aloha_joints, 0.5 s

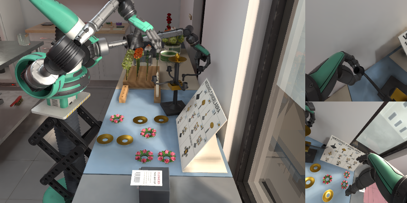R joints 126 28 -75 94 -94 103 -115, 452 -40 469, -1 0 -100, 100 0 -1, 96, tips 15 -12 123, 21 106 124, 4 106 125, -13 107 122, -28 104 102. L joints 100 40 -77 48 76 -73 15, 683 364 265, -8 -5 -100, -99 -12 8, 19, tips 16 -30 124, 24 -64 125, 6 -63 125, -10 -43 56, -22 -41 51. Torso joints 291. Base. Camera 718 -1024 743, -20 86 -46, 97 23 1
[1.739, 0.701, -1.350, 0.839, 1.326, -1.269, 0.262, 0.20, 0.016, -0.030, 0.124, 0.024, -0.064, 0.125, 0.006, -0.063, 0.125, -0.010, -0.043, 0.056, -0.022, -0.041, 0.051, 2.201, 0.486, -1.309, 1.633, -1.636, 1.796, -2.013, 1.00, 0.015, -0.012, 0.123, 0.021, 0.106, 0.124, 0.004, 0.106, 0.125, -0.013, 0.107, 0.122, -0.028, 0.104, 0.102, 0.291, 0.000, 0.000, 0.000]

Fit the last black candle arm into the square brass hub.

[1.711, 0.794, -1.351, 1.011, 1.310, -1.256, 0.370, 0.04, 0.017, -0.043, 0.120, 0.023, -0.058, 0.123, 0.006, -0.057, 0.122, -0.010, -0.043, 0.056, -0.021, -0.041, 0.052, 2.202, 0.485, -1.309, 1.633, -1.636, 1.797, -2.012, 1.00, 0.015, -0.012, 0.123, 0.021, 0.106, 0.124, 0.004, 0.106, 0.125, -0.013, 0.107, 0.122, -0.028, 0.104, 0.102, 0.291, 0.000, 0.000, 0.000]
